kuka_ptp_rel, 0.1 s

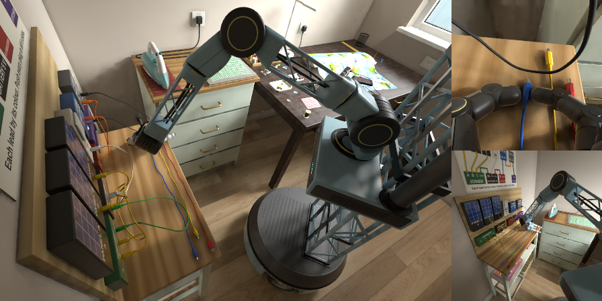R joints -9 62 19 88 -97 56 -137, 892 137 748, 56 -51 -65, -64 -77 5, 12, tips 0 -20 157, 30 124 157, 0 16 160, -30 125 157. Torso joints 448. Base. Camera 335 702 1519, 18 -64 -75, -92 -37 10

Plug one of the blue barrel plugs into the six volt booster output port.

PTP_REL {A1 -0.09, A2 0.09, A3 -0.02, A4 -0.05, A5 0.00, A6 0.03, A7 0.07}
GRIP(5.2)
SET_middle({middle_x 0.0, middle_y -1.7, middle_z 0.0})
